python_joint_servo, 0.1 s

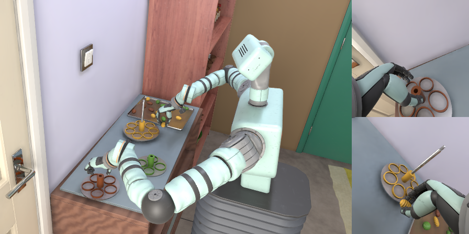R joints 45 78 -50 131 62 -79 92, 448 -255 72, -1 1 -100, 100 4 -1, 16, tips 12 24 105, 17 51 106, 3 53 106. L joints 54 66 -53 111 62 -66 102, 551 208 85, 7 -35 -93, -98 -21 0, 45, tips 13 -10 104, 18 -68 106, 4 -68 105. Torso joints 223. Base. Camera 94 1142 948, 18 -85 -50, -95 -27 12
right.servo_j([0.783, 1.355, -0.878, 2.283, 1.089, -1.378, 1.607])
right.gripper.move(0.016)
right.move_thumb(0.012, 0.024, 0.105)
right.move_index(0.017, 0.051, 0.106)
right.move_middle(0.003, 0.053, 0.106)
left.servo_j([0.942, 1.159, -0.921, 1.943, 1.080, -1.155, 1.773])
left.gripper.move(0.045)
left.move_thumb(0.013, -0.010, 0.104)
left.move_index(0.018, -0.068, 0.106)
left.move_middle(0.004, -0.068, 0.105)
torso.move(0.223)
base.move(0.000, 0.000, 0.000)

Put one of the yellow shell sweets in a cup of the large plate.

right.servo_j([0.897, 1.159, -0.927, 2.230, 1.128, -1.596, 1.735])
right.gripper.move(0.001)
right.move_thumb(0.013, 0.032, 0.103)
right.move_index(0.018, 0.046, 0.104)
right.move_middle(0.003, 0.050, 0.105)
left.servo_j([0.941, 1.160, -0.920, 1.944, 1.079, -1.153, 1.773])
left.move_index(0.018, -0.069, 0.105)
